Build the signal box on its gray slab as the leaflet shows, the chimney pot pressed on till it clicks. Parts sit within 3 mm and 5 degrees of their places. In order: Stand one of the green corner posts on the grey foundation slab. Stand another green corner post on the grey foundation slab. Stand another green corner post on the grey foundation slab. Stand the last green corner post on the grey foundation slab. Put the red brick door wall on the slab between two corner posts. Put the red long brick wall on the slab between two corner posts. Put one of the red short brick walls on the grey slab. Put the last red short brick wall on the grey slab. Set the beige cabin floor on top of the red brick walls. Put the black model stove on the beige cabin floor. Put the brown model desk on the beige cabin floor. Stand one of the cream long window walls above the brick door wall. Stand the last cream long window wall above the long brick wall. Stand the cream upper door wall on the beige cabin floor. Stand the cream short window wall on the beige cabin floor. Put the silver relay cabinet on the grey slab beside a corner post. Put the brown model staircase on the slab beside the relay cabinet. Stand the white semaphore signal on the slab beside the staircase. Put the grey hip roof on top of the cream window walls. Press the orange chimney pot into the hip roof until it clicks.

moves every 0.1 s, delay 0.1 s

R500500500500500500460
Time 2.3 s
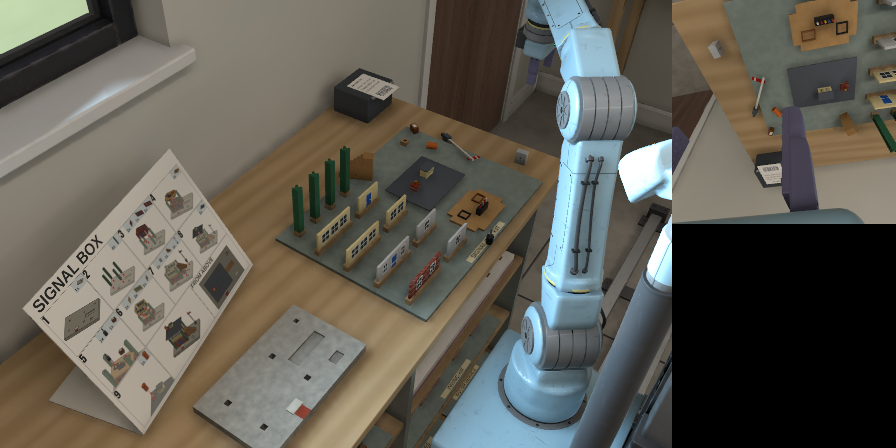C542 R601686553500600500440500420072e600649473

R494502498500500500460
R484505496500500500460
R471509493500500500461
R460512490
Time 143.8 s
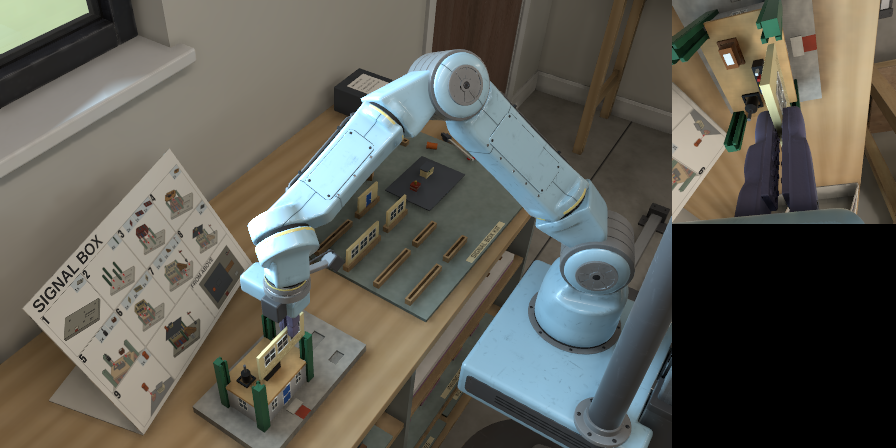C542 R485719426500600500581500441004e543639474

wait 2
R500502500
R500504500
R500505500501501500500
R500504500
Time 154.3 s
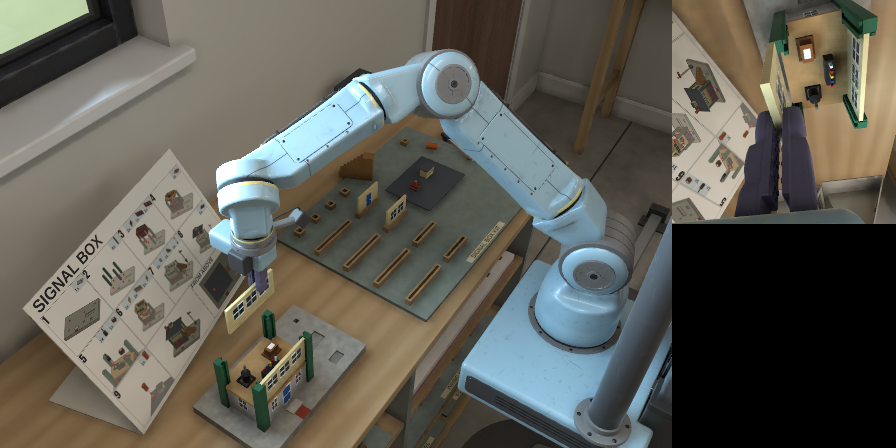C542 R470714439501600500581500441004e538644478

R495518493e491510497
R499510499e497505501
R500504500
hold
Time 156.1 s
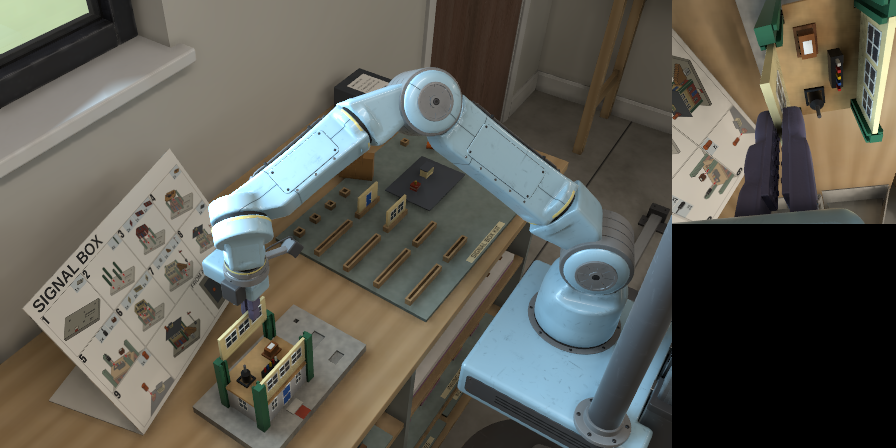C542 R468724438499600500581501441004e535648478

R500520500
R500520500
R500518500
R500514500
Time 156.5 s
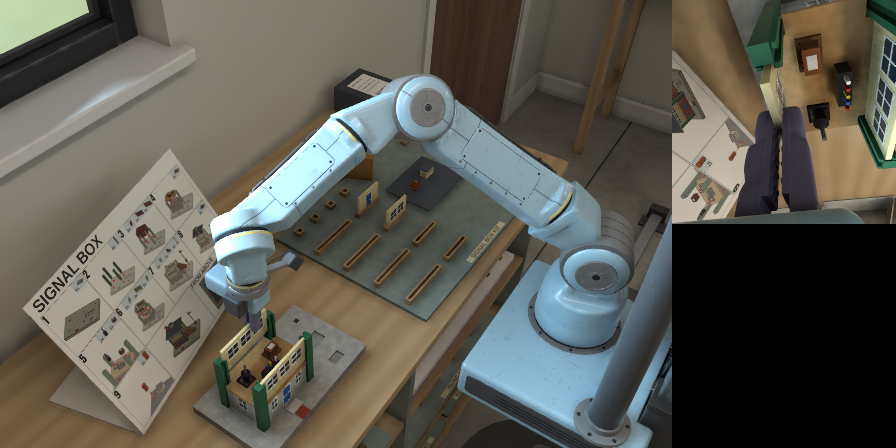C542 R468731438500600500581501441004e533651479

R500510500
R500506500
R500503500
hold
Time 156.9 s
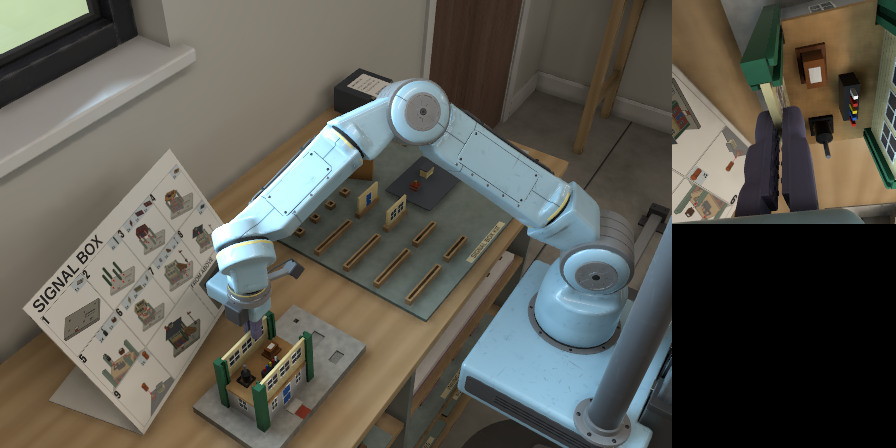C542 R468735438500600500581501441004e532653479

hold
R500500500500500500510
R500500500500500500507
hold
hold
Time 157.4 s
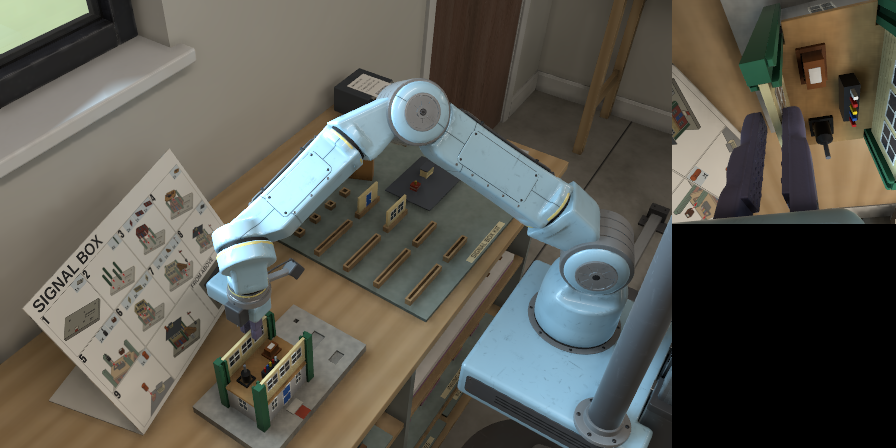C542 R468735438500600500581501441013e532653479

hold
R501500499
hold
hold
hold
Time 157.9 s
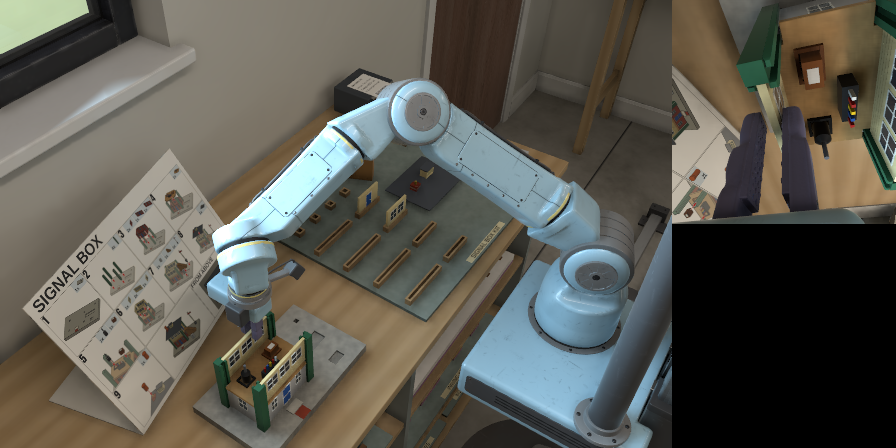C542 R469735437500600500581501441013e532653479

R500490500
R501480501
R505471509
R509469519e518482514
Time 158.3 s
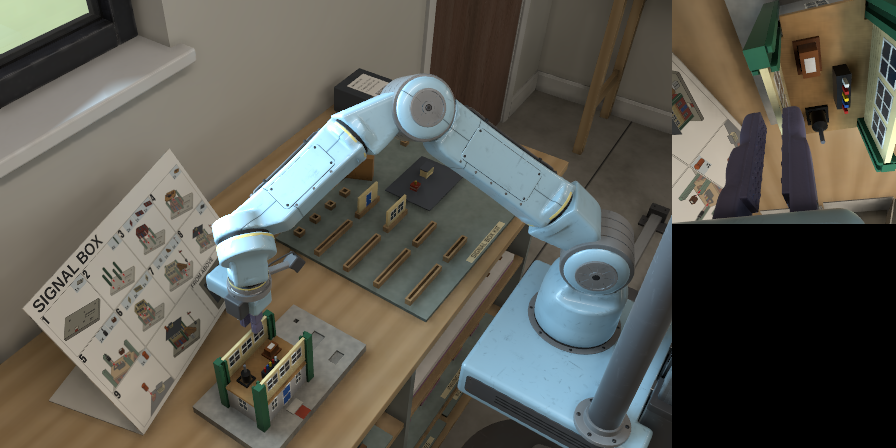C542 R469729438499600500581501441013e533651478

R515480532
R520494543500501500500
R522504547
R523507548
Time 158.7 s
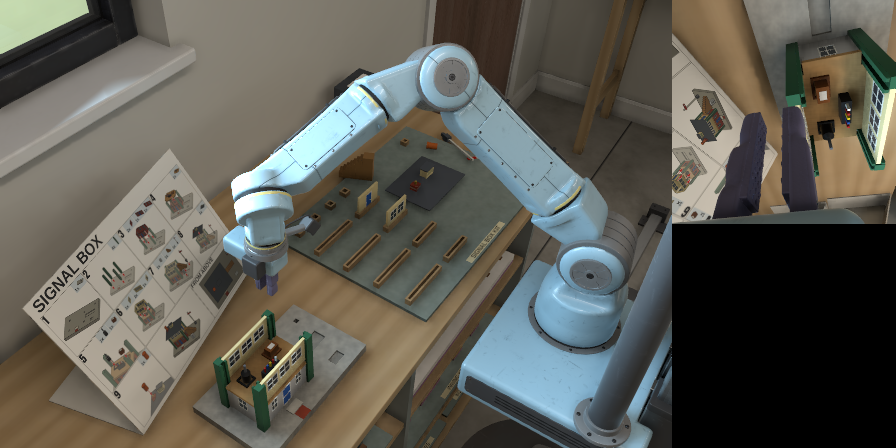C542 R476723453499600500580501440013e543643487

R523508547
R523509549e523494529
R523509548
R522509548
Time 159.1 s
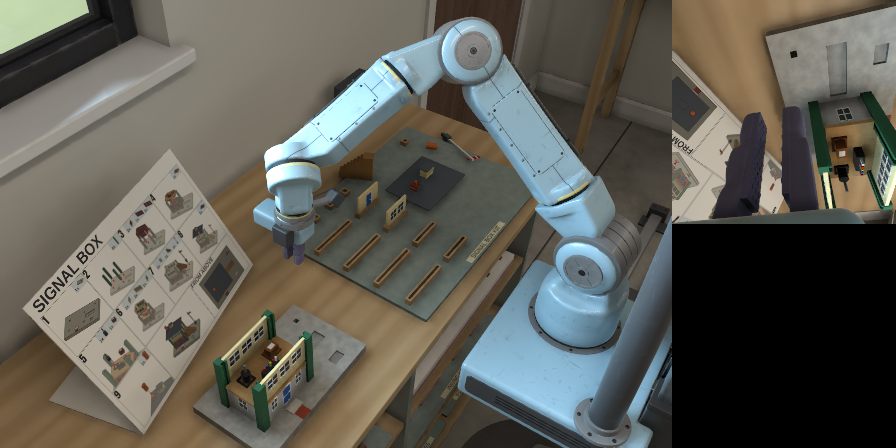C542 R488727477499600500580501440013e556638502

R523509547
R523509548500501499500
R523509548
R523509548e523501523
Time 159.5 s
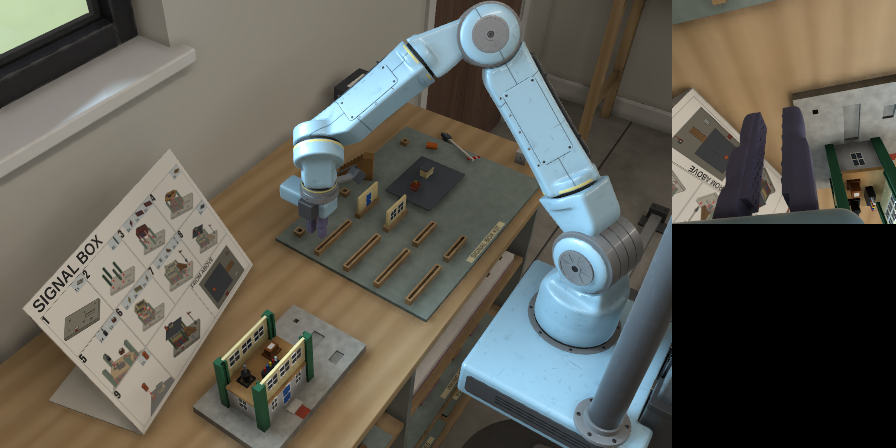C542 R497731495500600500580500440013e564637509

R523509548e523502523
R523509548e522503521
R523509548501501500500e521503520
R523509549e521505519
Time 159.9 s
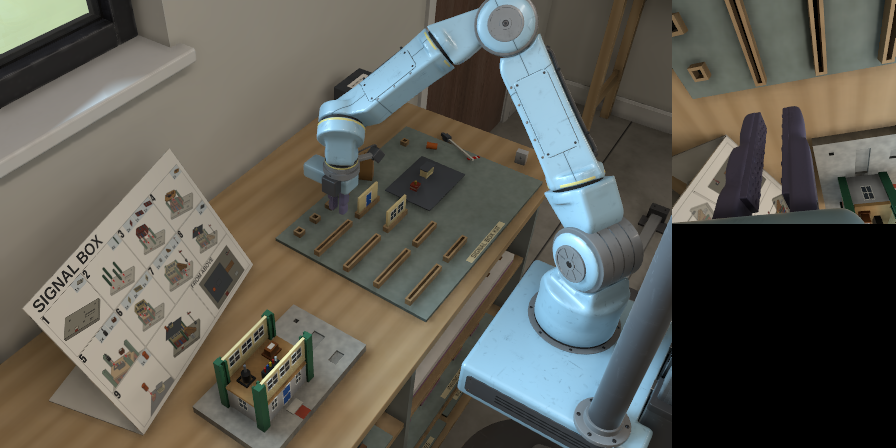C542 R509735518500600500579500439013e576638520

R523509549
R523509549
R523509547
R521510543
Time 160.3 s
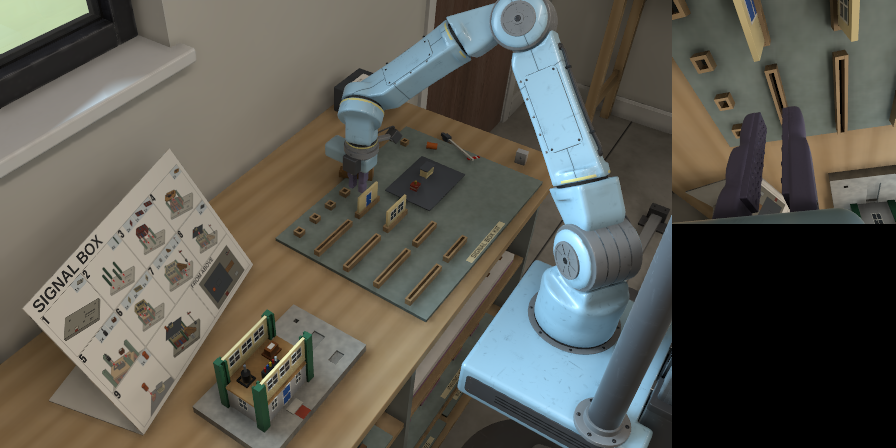C542 R518738536500600500579500439013e583640526

R514513530
R507515516
R502509506
hold
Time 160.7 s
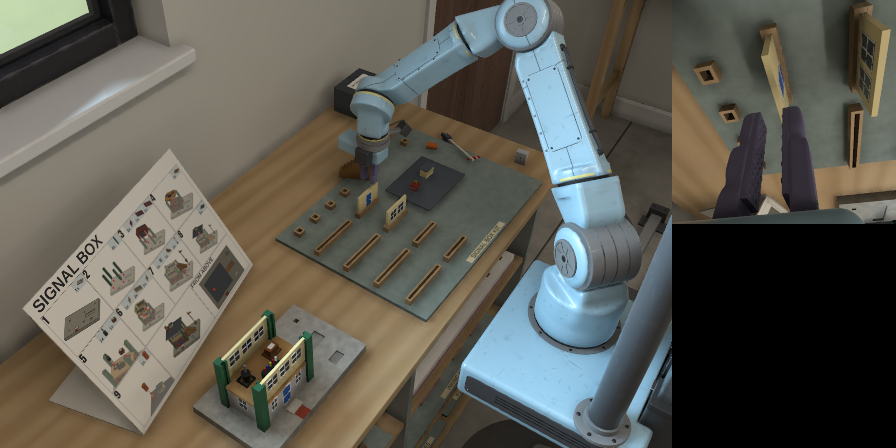C542 R523744547500600500579500439013e587644533

hold
hold
R500500500500501500500
R500502500
R500509500
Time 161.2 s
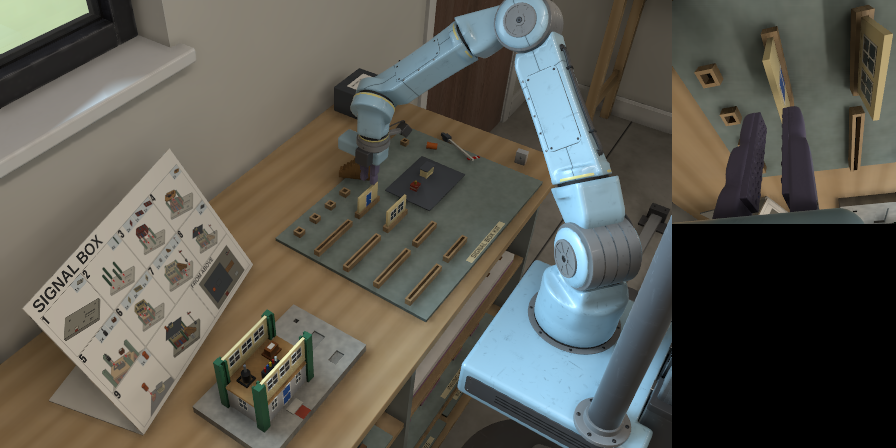C542 R524744548500600500579500438013e587644532

R500517500
R500520500499500499500e495513510
R500519500
R499512501
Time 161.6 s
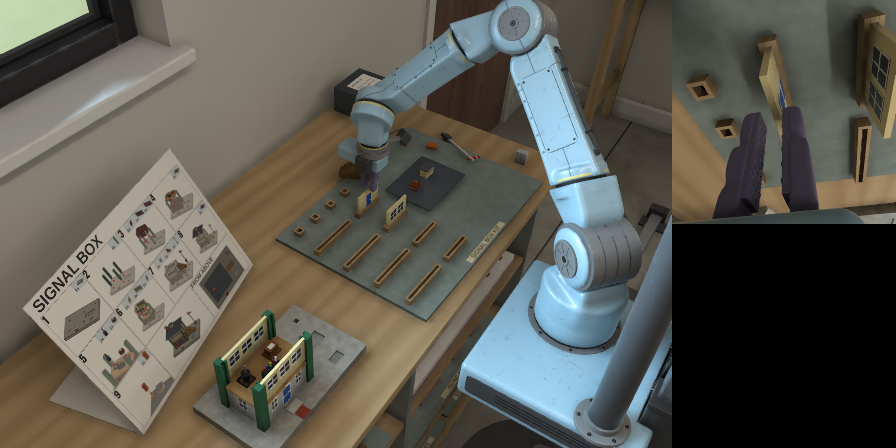C542 R523751548501600499579499438013e585649536

R498504501
hold
hold
R500500500501500500487
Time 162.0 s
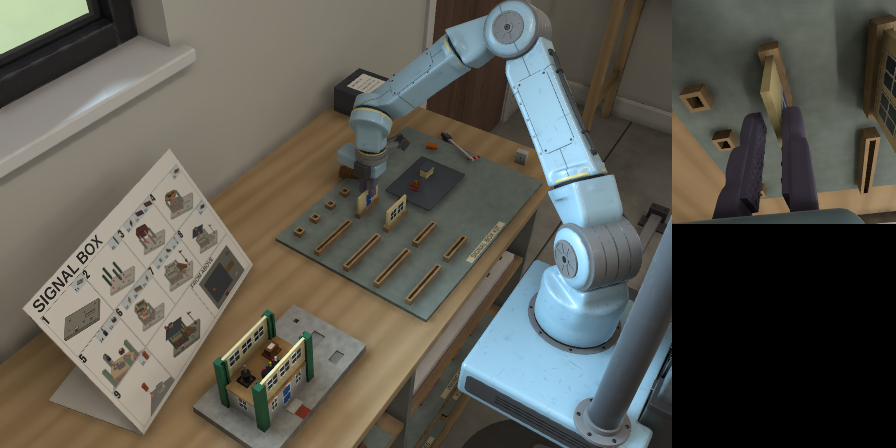C542 R523753548501600499579499438013e584650536

hold
hold
hold
hold
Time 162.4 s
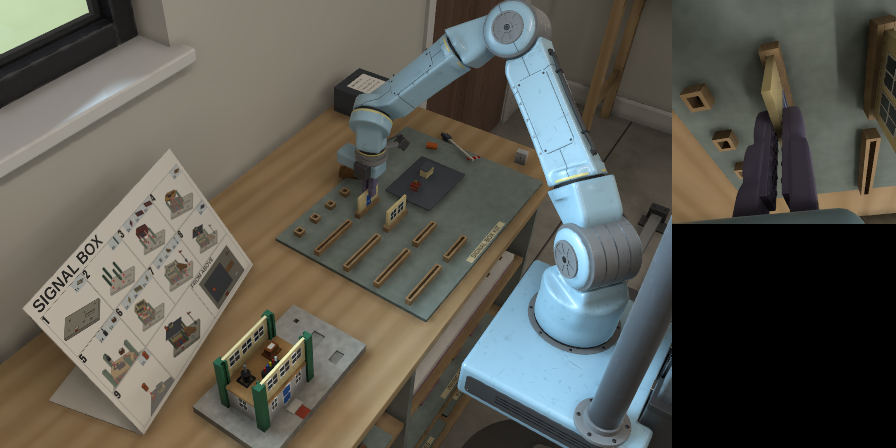C542 R523753548501600500579499438004e584650536

hold
hold
hold
R500491500
R500481499
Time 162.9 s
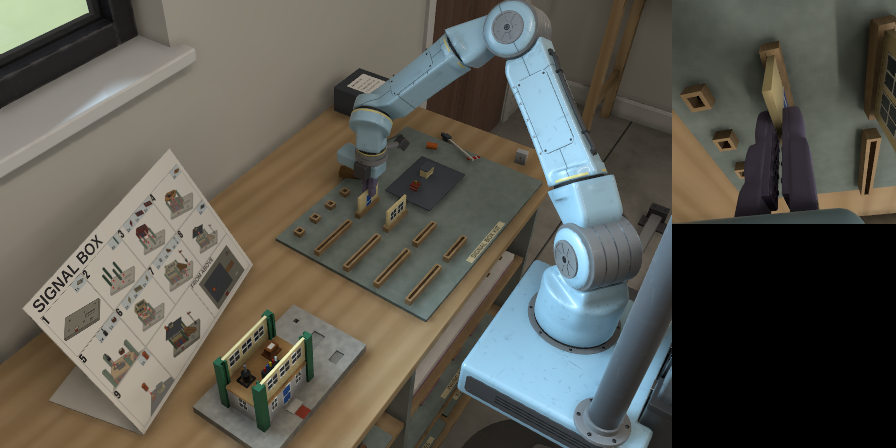C542 R523753548501600500579499438004e584650536

R498470494500502500500
R495465487499505500500
R491467474500510500500
R487475463500515500500
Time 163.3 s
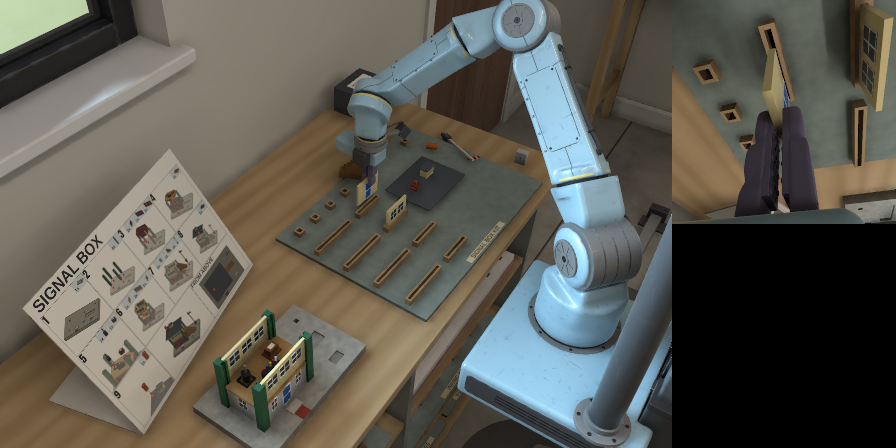C542 R522741545501600500576499435004e586643531

R484484457500517500500
R484489456500517500500e487488479
R485491456500517500500
R485492457499518500500
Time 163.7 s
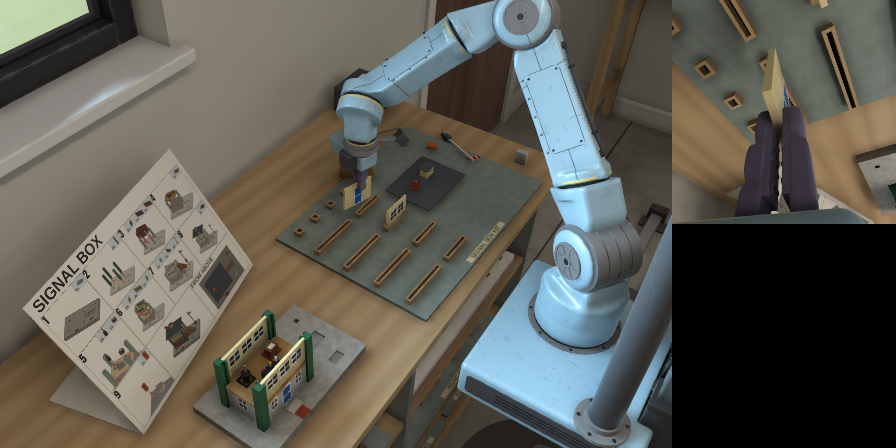C542 R515733525501600501556500417004e580634518

R484492456499518500500
R484491456500517500500
R485491456500517500500
R485492457500517500500
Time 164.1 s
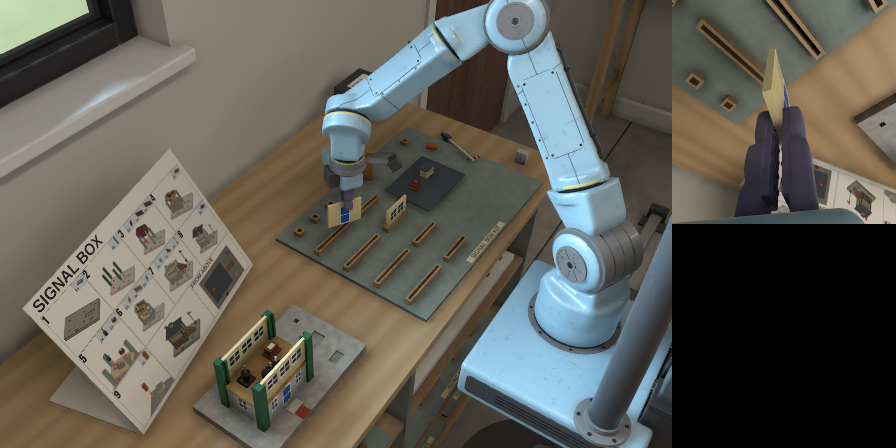C542 R508729507501600501532500405004e573630507

R484492456500518500500
R484491456500518500500
R485491457499517500500e486499480
R485492457499517500500e486500481
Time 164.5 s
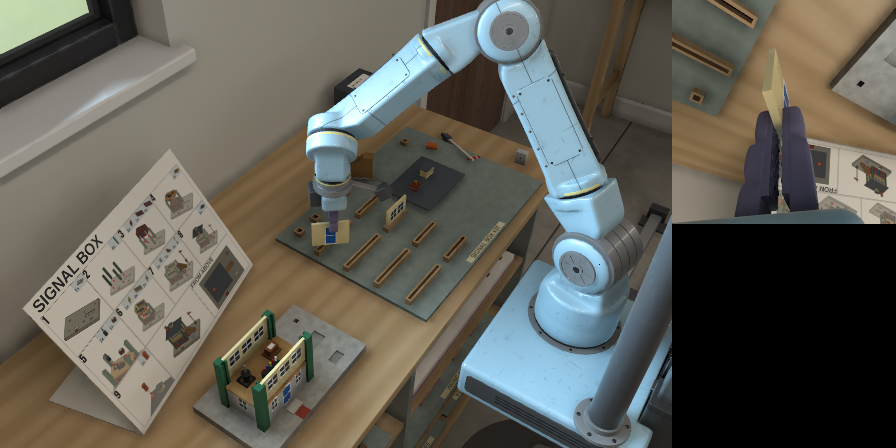C542 R501725487500600501505501400004e566629497

R485492456500517500500e485500478
R485491456500517500500
R484491456500518500500
R484492456500518500500
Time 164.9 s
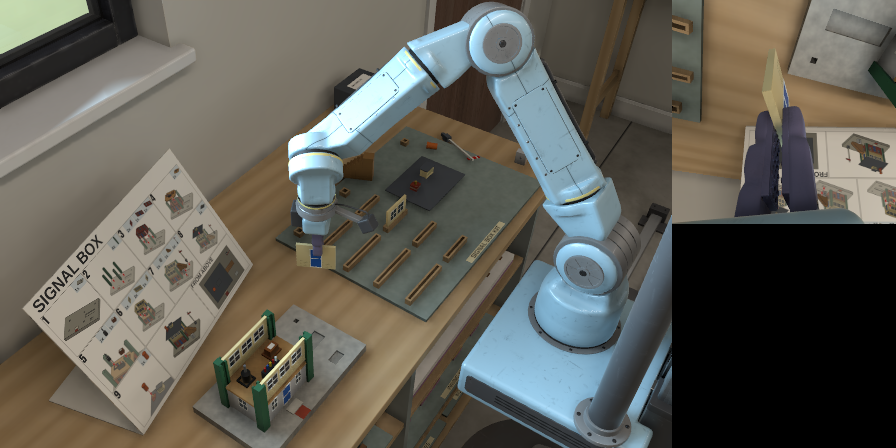C542 R495722471500600500482501402004e561629489

R485492457500517500500
R485491456500517500500
R485492457500517500500
R486495461500516500500
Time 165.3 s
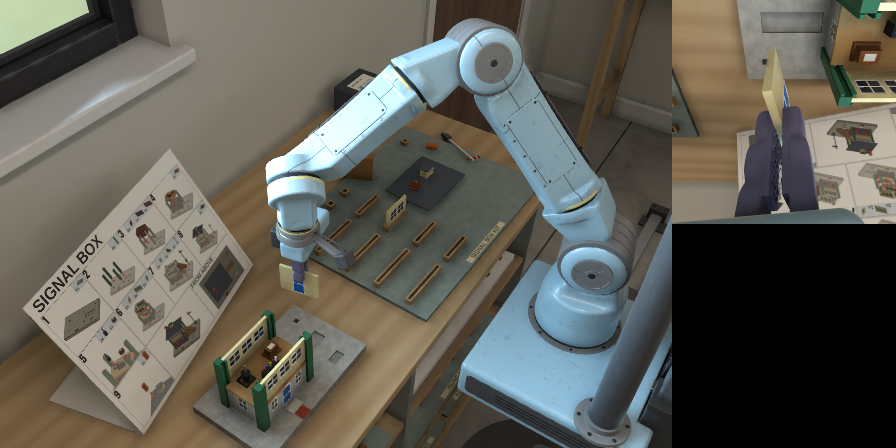C542 R487718452501600501456501410004e554630478

R490502473499511500500
R495509485499506500500e490508495
R498507494e494505500
R499502498500501500500e498501500
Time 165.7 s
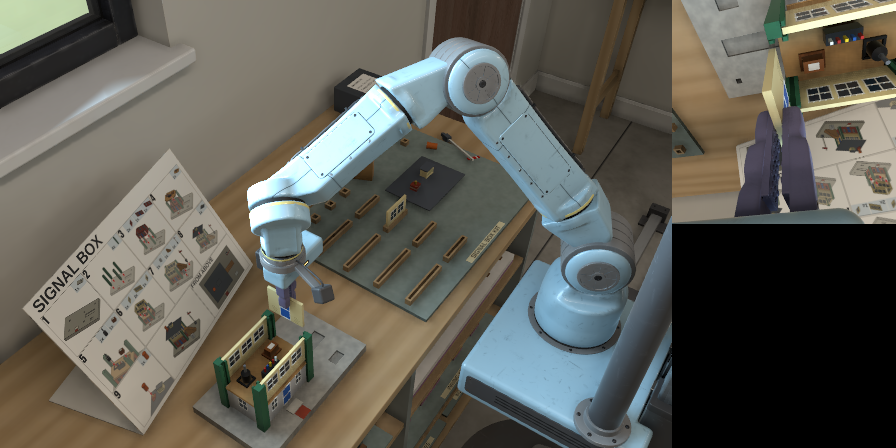C542 R483719440501600500441501419004e549633471

R500500500
hold
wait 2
R500501500
R500503500
